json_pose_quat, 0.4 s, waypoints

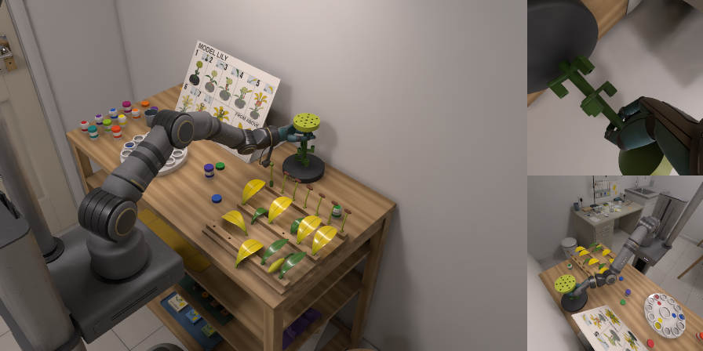R 742 -30 147, 50 -87 0, 87 50 0, 0, tips 14 37 103, 18 43 100, 5 31 87. Base. Camera -242 -806 1022, 54 55 -64, 71 -70 0
{"arm": {"position": [0.742, -0.030, 0.147], "rotation": [0.610, 0.355, 0.613, -0.355], "gripper": 0.000, "thumb": [0.014, 0.037, 0.103], "index": [0.018, 0.043, 0.100], "middle": [0.005, 0.031, 0.087]}, "base": [0.000, 0.000, 0.000]}

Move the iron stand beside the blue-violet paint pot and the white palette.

{"arm": {"position": [0.739, -0.018, 0.191], "rotation": [0.613, 0.354, 0.610, -0.356], "thumb": [0.016, 0.049, 0.098], "index": [0.016, 0.030, 0.091], "middle": [0.005, 0.027, 0.084]}}
